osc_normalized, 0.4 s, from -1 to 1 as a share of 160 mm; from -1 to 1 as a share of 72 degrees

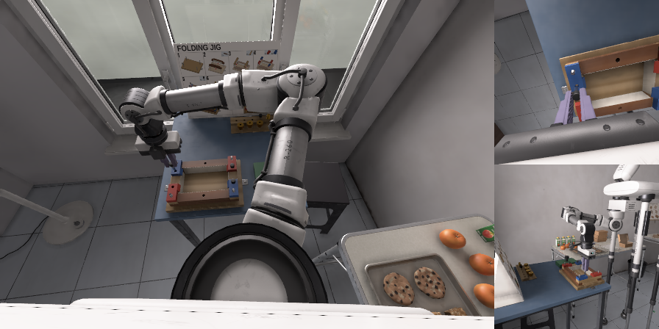R 600 259 112, 0 0 -100, 11 -99 0, 13. Base. Head 1 55. Camera 242 2 620, 58 1 -82, 2 -100 0

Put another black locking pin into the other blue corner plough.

[0.000, 0.000, -0.041, 0.000, 0.000, 0.000, 0.99, 0.000, 0.000, 0.000, 0.000, 0.000]
